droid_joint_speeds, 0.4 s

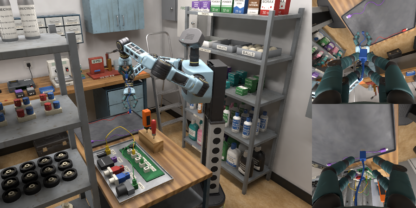R joints 97 37 -104 94 -64 55 48, 500 -33 147, 0 53 -85, -100 2 1, 40, tips 19 -28 131, 19 28 131, -19 27 131, -19 -28 131. L joints 121 17 -92 64 -53 93 52, 510 16 404, 0 -34 -94, 100 -1 0, 10, tips 18 11 130, 19 -15 131, -19 -5 130, -19 4 130. Torso joints 736. Base. Camera 444 1620 884, -7 -91 -40, -100 9 -2

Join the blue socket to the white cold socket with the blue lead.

[0.02, -0.10, -0.08, -0.05, -0.01, -0.04, -0.03, 0.73, 0.000, 0.015, 0.000, 0.000, -0.011, 0.000, 0.000, -0.011, 0.000, 0.000, 0.011, 0.000, 0.00, 0.00, 0.00, 0.00, 0.00, 0.00, 0.00, 1.00, 0.000, 0.000, 0.000, 0.000, 0.000, 0.000, 0.000, 0.000, 0.000, 0.000, 0.000, 0.000, 0.000, 0.000, 0.000, 0.000]
